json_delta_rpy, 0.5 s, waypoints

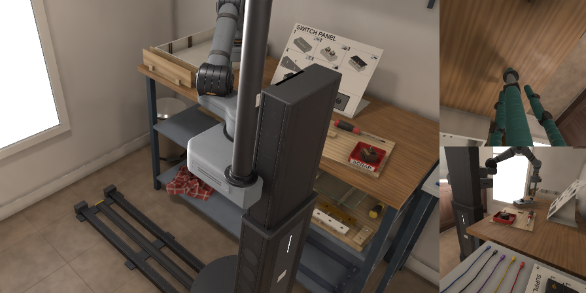R 461 -383 917, 0 0 -100, -94 35 0, 52. Base. Camera -543 791 1745, 54 -59 -60, -72 -70 5

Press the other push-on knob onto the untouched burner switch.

{"arm": {"position": {"x": -2.8, "y": 0.3, "z": -33.5}, "rotation": {"roll": 0.1, "pitch": 0.0, "yaw": -6.3}}, "base": {"forward": -0.4, "left": 0.0, "turn_left": 0.0}}
